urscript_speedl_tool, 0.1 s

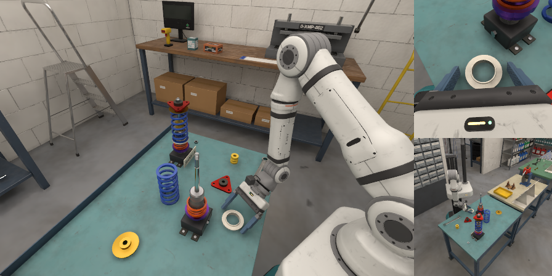R 114 634 394, -63 66 -40, -53 0 85, 98. Camera 652, 2 59 81, 100 -3 0

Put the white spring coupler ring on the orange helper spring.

speedl(in_tool([-0.003, -0.004, 0.001, 0.00, 0.00, 0.00]), a=5)
rq_move(27)
